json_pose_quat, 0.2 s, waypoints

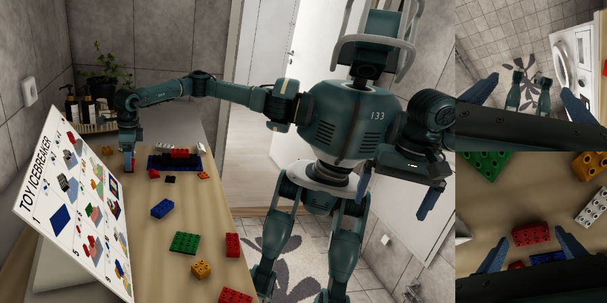R 278 -651 43, 0 0 -100, -88 -48 0, 82. L 438 79 222, 0 0 -100, 0 -100 0, 110. Base. Camera 1032 -122 562, -86 -23 -45, -31 94 12
{"right": {"position": [0.278, -0.651, 0.043], "rotation": [0.001, 0.861, -0.508, -0.001], "gripper": 0.082}, "left": {"position": [0.438, 0.079, 0.222], "rotation": [0.000, -1.000, 0.000, -0.001], "gripper": 0.110}, "base": [0.000, 0.000, 0.000]}

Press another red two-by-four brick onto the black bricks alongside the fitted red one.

{"right": {"position": [0.278, -0.651, 0.033], "rotation": [0.001, 0.861, -0.508, 0.000]}}
